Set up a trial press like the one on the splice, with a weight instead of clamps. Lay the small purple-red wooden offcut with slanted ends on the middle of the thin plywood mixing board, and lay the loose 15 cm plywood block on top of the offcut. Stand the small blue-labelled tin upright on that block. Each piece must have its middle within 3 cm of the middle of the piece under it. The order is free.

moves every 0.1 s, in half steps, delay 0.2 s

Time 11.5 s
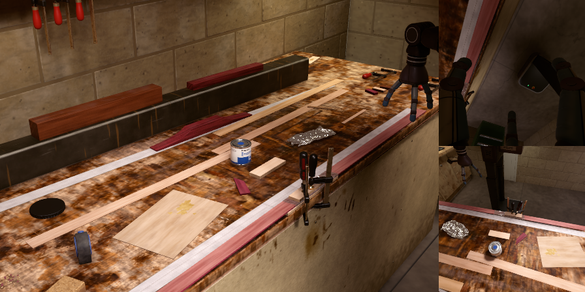C525 R655656658500600500576500435142t500418647i571541647m429541647e666595635

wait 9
R496500498
R480500494506498504500t500506500i495497500m505497500
R458498486514496508500t500512500i490494500m510494500
R426496475526490514500i490494500m510494500
R402490467532486518500t500509499i491495499m509495499
R386486463536482522500t500506500i491495500m509495500
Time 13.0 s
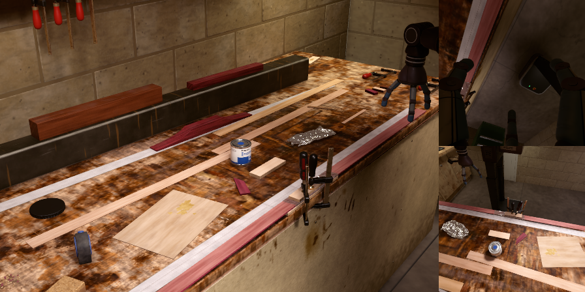C525 R652656657498600503577503436136t500424647i566538647m434538647e665595633

R382480463536480524500t500506500i490495500m510495500
R380474463534478524500t500506500i490494500m510494500
R378470463532476524500t500507500i490494500m510494500
R376468463530474522500t500507500i490494500m510494500
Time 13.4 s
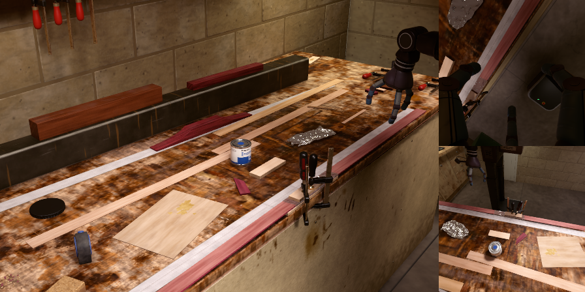C525 R631654651484596524581527448108t500435647i553531647m447531647e654595614

R376468463528474522500t500508500i490494500m510494500
R376470463526472518500t500508500i490494496m510494496
R374472463524472516500t500509500i490494492m510494492
R372476463520470512500t500509500i490494489m510494489
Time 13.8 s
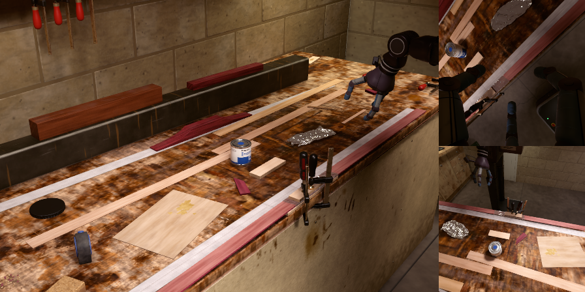C525 R609648646467587537583545467085t500444647i541524647m459524647e644595603

R372480463516470508500t500509498i496498494m504498494
R372486465512470504500t500511493i496498494m504498494
R370490465510472502500t500512489
R370494465510472500500t500507494
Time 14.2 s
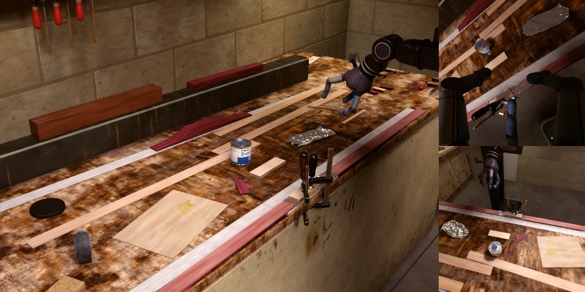C525 R586644639455580540584553488061t500455646i531518637m469518637e631595598

R370494463508472500500t500504495
R370494463508472500500t500502497
R370492463506472502500t500502501i496498499m504498499
R370492465508474502500t500499502i500500501m499500501
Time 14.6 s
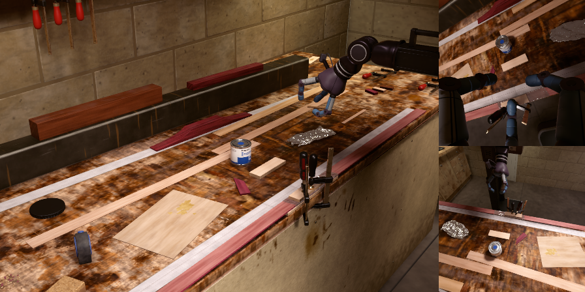C525 R566643634450578537585553503051t500464638i529517634m472517634e617595596

R370494465508476500500t500501499i500500501m500500501
R370494463508480500500t500501497i502501501m498501501
R372496465506482500500
R390496469506486500500
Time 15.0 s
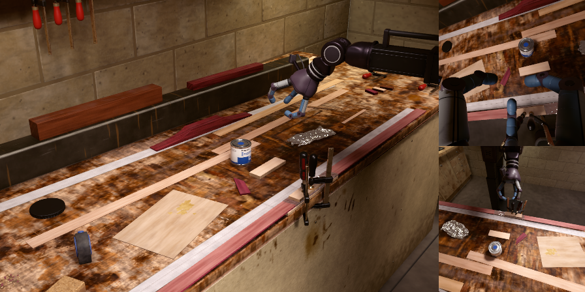C525 R544642628444576532583553519050t500465637i527516634m472516634e599595595

R412496475504488498500
R438498482504492498500
R456498488
R476500494
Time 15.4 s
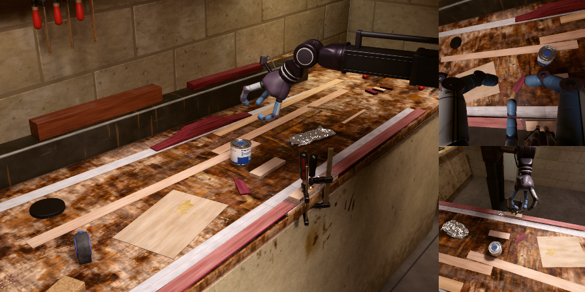C525 R524641622442576530581551528050t500467635i529517635m471516635e582595592

hold
hold
hold
R500502500
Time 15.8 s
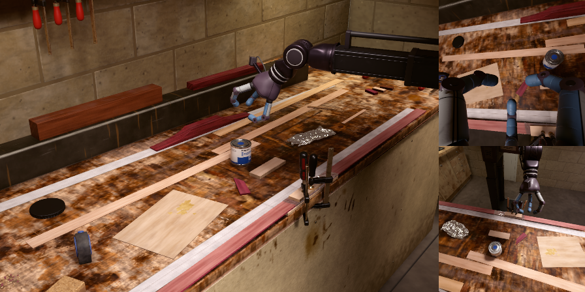C525 R518641621442576529581551530050t500467635i529517635m471517635e576595591

R500510500e500512500
R500522500e500524500
R500536500e500538498
R500550500e498546500
R500562500e496554502
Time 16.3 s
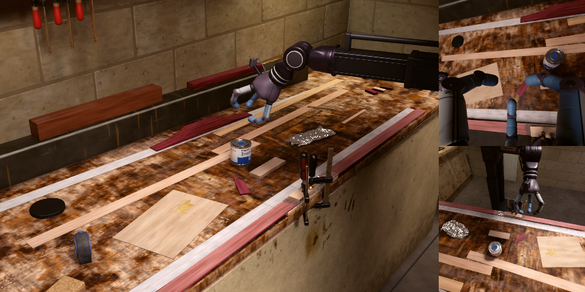C525 R518643621442576529581551530050t500467635i529517635m471517635e576596591

R500566500e494556502
R500566500e496556502
R500566498e496556500
R500564498e498556500
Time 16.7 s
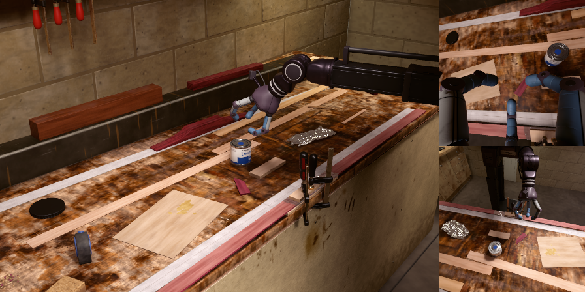C525 R518655621442576529581550530050t500467635i529517635m471517635e576608592

R500562498e500556500
R500562500e500556500
R500562500e500556500
R500564500e498556502
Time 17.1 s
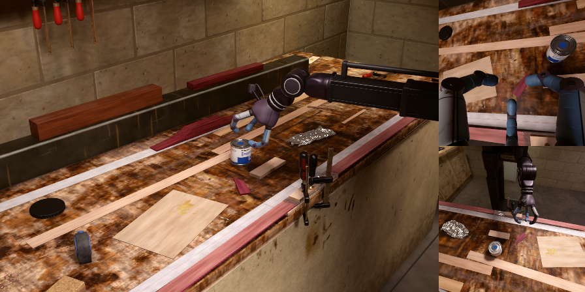C525 R518664621443577529581550530050t500467635i529517635m471517635e575615592

R500562500e500556500
R500564500e498556500
R500562500e500556500
R500562500e500556500
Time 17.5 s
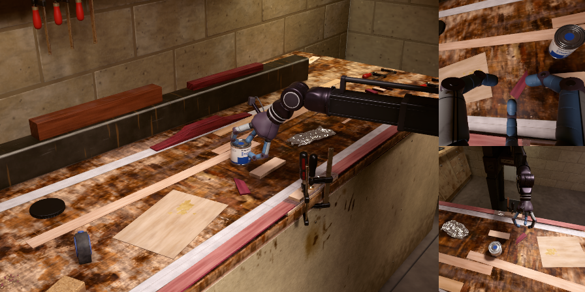C525 R518674621443577529582550530050t500467635i529517635m471517635e575625592

R500562500e500556500
R500558500e502556500
R500548500e506554496
R500534500e506540496
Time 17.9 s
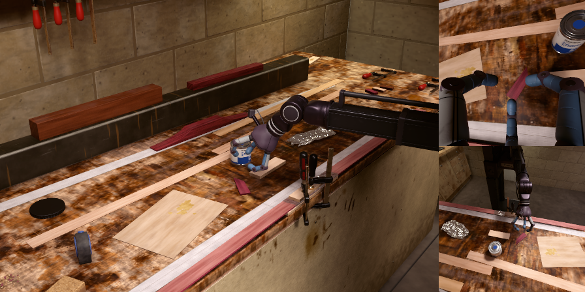C525 R518683621443577529581550530050t500467635i529517635m471517635e575635592

R500516500502500502500
hold
hold
R500510500496500494500
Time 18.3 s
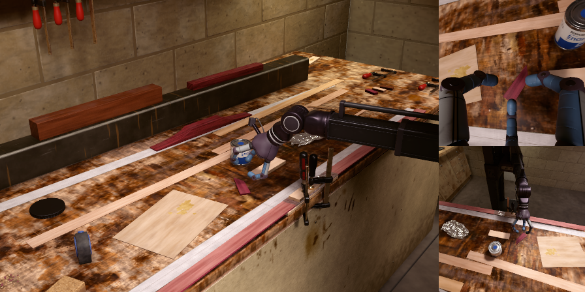C525 R518689621441575530581551530050t500467635i529517635m471517635e576643591

R500522500492500486500
R498536502488500474500
R498544504484500468500
R498546504482500462500
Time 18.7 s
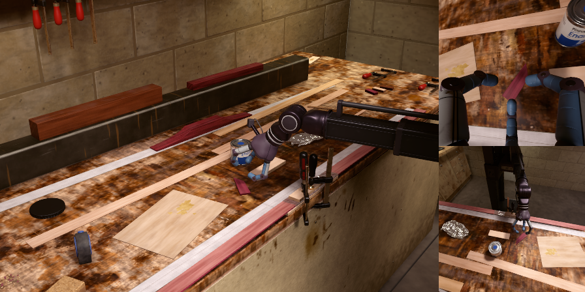C525 R518691621445579528583548529050t500467635i529517635m471517635e575642592

R498542504480500460500
R498536504480498458500
R498530504478498458500
R498526506478500460500
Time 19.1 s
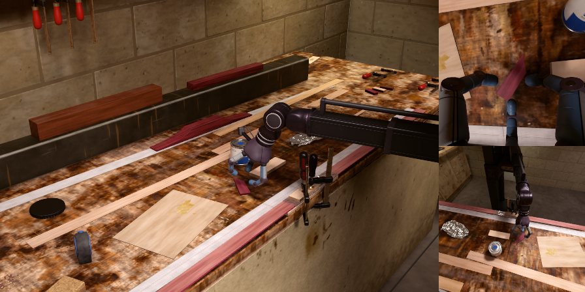C525 R518700621467593517593528525050t500467635i529517635m471517635e561643599

R498520506480500460500
R498512504484500466500
R498508502486500472500
R498504502490500480500
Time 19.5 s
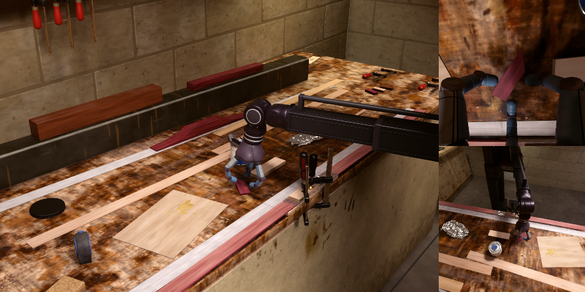C525 R518703622487599507597511523050t500467635i529517635m471517635e550642605

R500502502492500486500
R500500502496500492500
hold
hold
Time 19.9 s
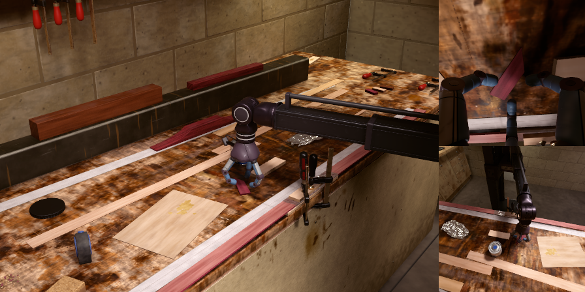C525 R519704622499600501597501523050t500467635i529517635m471517635e542643610

hold
R500508500e500508500
R500520500e500522500
R500532500e500532500
R500530500e498530500
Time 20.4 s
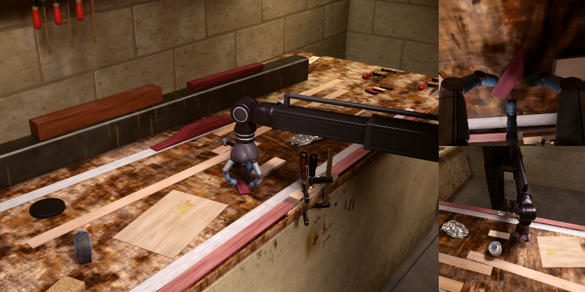C525 R519705622500600500597500522050t500467635i529517635m471517635e541644610

hold
hold
hold
hold
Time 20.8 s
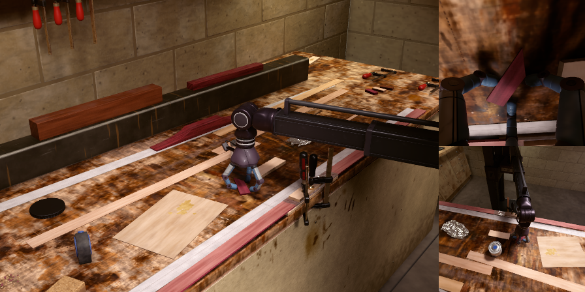C525 R519709622500600500597500522050t500467634i529516633m472516633e541648610

Rt500501500i498500500m501500500
Rt500505499i495498499m504498499
hold
Rm504498500
Rt500498501i499499500m501500500
Rt500501500i497498499m503498499
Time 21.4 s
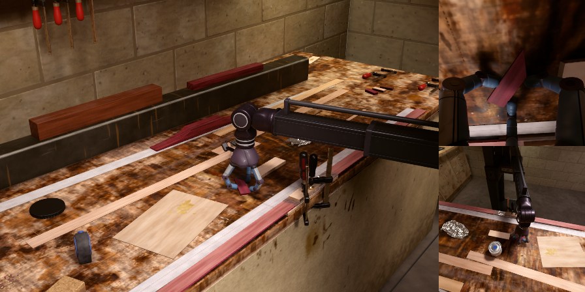C525 R519709622500600500597500522043t500470633i525515632m474515632e541648610

Rt500503499i495496497m506496497
Rt500504499i494496497m506496497
Rt500505498i493495497m507495497
Rt500507498
hold
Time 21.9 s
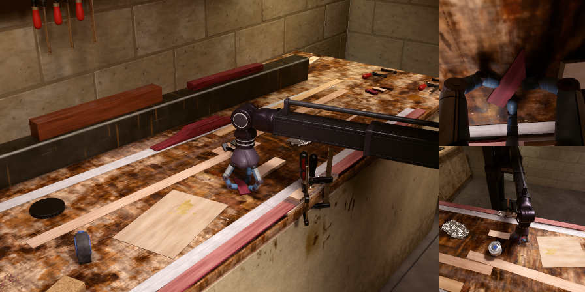C525 R519709622500600500597500522037t500470632i521514631m479514631e541648610

Ri497495499m503495499
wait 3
R498492500e498492500
R498478500e498478500
R500462500t500507497i498494498m501494498e498462500
R502458498e500458500
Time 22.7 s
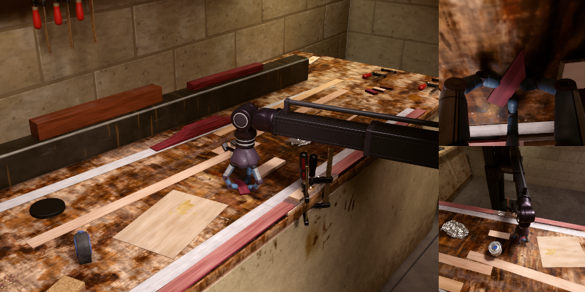C525 R519709622500600500597500522035t500470633i519513631m481514631e541647610

R502466498e500468500
R500484500
Ri500494498
hold
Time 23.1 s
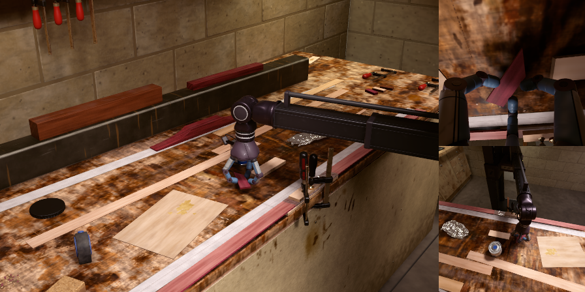C525 R519703622500600500597500522034t500470633i519513631m481513631e541641610

hold
R496500494504500506500m500494499
R490498488508500516500
R484496478514502528500
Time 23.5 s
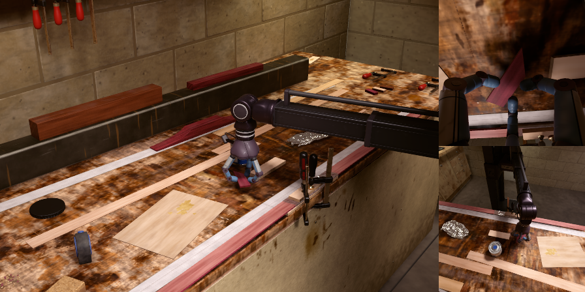C525 R519702622500600500597500522034t500470633i519513631m481513631e541640610

R480490470516502536500
R476482466518502542500t500508496i501494499m499494499
R474474464518502544500
R472468464518502546500
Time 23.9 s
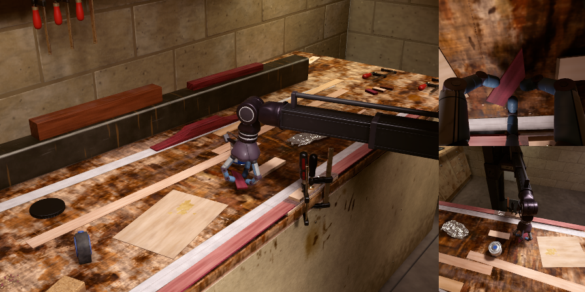C525 R515701618484598508596514522034t500470633i519513631m481513631e549641601

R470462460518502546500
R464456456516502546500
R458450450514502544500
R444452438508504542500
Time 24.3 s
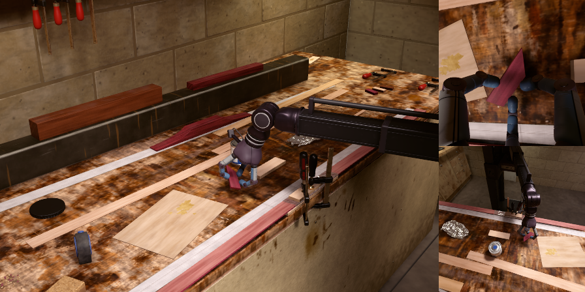C525 R510696613461591517591534523034t500470633i519513631m481513631e557641592

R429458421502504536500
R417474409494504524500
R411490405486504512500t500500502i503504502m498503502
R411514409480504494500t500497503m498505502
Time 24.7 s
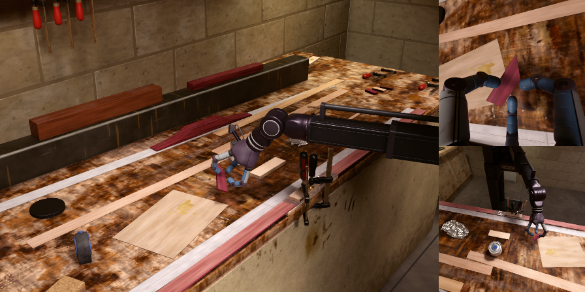C525 R501688603441577523580554524030t500475631i520509631m480510631e560641580

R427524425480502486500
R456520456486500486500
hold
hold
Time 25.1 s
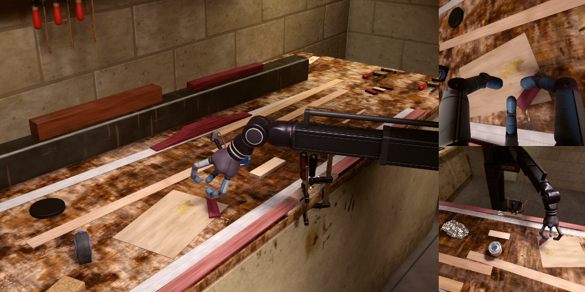C525 R486689587440578517580557517034t500474632i522512632m478512632e546641569

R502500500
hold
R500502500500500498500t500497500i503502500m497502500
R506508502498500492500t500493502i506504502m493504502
